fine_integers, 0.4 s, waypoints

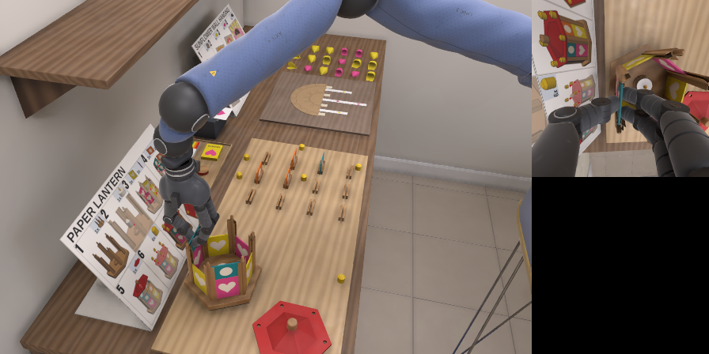R 884 88 953, -8 2 -100, -100 3 8, 0, tips 0 -11 176, 15 10 178, -15 9 178. Base. Camera 550 764 1742, 18 -75 -64, -97 -25 1
88416,8806,95264,21579,-22212,-1027,0,0,-1093,17571,1517,951,17767,-1517,920,17784,0,0,0

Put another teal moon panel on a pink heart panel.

88437,8762,94510,21593,-22231,-1007,0,0,67,17028,1517,65,17387,-1517,13,17402,0,7,4
